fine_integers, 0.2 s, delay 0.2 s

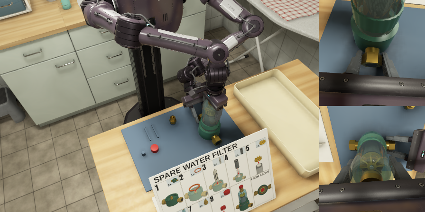R 528 70 161, 0 0 -100, -100 -9 0, 71. L 465 68 28, 77 1 -64, 1 -100 0, 40. Base. Camera 1099 -322 1046, -60 19 -78, 38 92 -7
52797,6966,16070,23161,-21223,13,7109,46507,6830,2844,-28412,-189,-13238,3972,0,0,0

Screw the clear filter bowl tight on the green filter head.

52794,6835,15959,11552,-29191,55,6320,46488,6838,2853,-28415,-216,-13260,3174,-5,-9,0
